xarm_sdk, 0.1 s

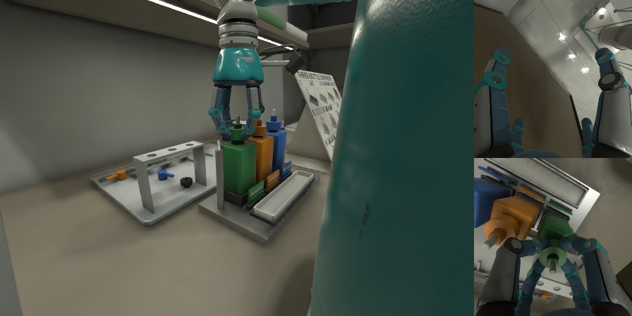R 293 -372 149, 0 0 -100, 44 90 0, 28, tips 0 -20 123, 20 0 123, 0 21 123, -21 0 123. L 358 397 278, 0 0 -100, 0 -100 0, 126, tips 0 73 123, 73 0 123, 0 -73 123, -73 0 123. Base. Head -60 20. Camera 123 -80 222, 47 -81 -35, -86 -51 0
right.set_servo_cartesian([292.9, -372.3, 148.7, 179.7, 0.0, 153.7])
right.set_gripper_position(188)
right.move_thumb(0.0, -20.4, 123.2)
right.move_index(20.3, 0.0, 123.1)
right.move_middle(0.0, 21.0, 123.3)
right.move_ring(-21.2, 0.0, 122.8)
left.set_servo_cartesian([358.3, 396.8, 277.8, 180.0, 0.1, -0.1])
left.set_gripper_position(850)
left.move_thumb(0.0, 72.7, 123.1)
left.move_index(72.8, 0.0, 123.1)
left.move_middle(0.0, -72.8, 123.1)
left.move_ring(-72.8, 0.0, 123.1)
base.move(0.0, 0.0, 0.0)
head.move(-59.5, 20.5)

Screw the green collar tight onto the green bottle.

right.set_servo_cartesian([293.5, -372.3, 148.6, 179.7, -0.1, 156.7])
right.set_gripper_position(101)
right.move_thumb(0.0, -21.4, 123.2)
right.move_index(21.3, 0.0, 123.1)
right.move_middle(0.0, 22.0, 123.3)
right.move_ring(-22.2, 0.0, 122.8)
left.set_servo_cartesian([358.4, 396.8, 277.8, 180.0, 0.2, -0.1])
